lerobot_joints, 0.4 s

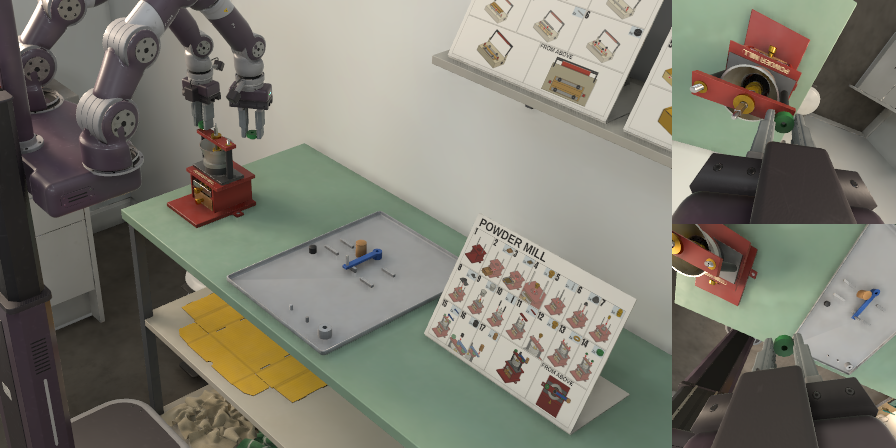R joints -7 29 10 103 0 37 -32, 460 -140 1148, 1 0 -100, 63 -78 0, 28. L joints -8 37 26 84 0 33 -160, 489 133 1061, 0 0 -100, -22 98 0, 27. Torso joints 905. Base. Camera -819 -2027 2276, 54 66 -52, 78 -63 0
{"right_j1.pos": -6.9, "right_j2.pos": 29.3, "right_j3.pos": 10.5, "right_j4.pos": 102.7, "right_j5.pos": 0.2, "right_j6.pos": 36.9, "right_j7.pos": -32.3, "right_grip.pos": 30, "left_j1.pos": -7.5, "left_j2.pos": 37.4, "left_j3.pos": 26.1, "left_j4.pos": 83.6, "left_j5.pos": -0.2, "left_j6.pos": 32.7, "left_j7.pos": -159.6, "left_grip.pos": 29, "t1.pos": 904.9, "forward.pos": 0.0, "left.pos": 0.0, "turn_left.pos": 0.0}

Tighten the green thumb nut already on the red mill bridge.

{"right_j1.pos": -6.9, "right_j2.pos": 29.2, "right_j3.pos": 10.5, "right_j4.pos": 102.8, "right_j5.pos": 0.2, "right_j6.pos": 36.9, "right_j7.pos": -32.3, "right_grip.pos": 1, "left_j1.pos": -7.5, "left_j2.pos": 37.1, "left_j3.pos": 26.1, "left_j4.pos": 83.8, "left_j5.pos": -0.1, "left_j6.pos": 33.0, "left_j7.pos": -161.0, "left_grip.pos": 40, "t1.pos": 905.1, "forward.pos": 0.1, "left.pos": 0.1, "turn_left.pos": 0.0}
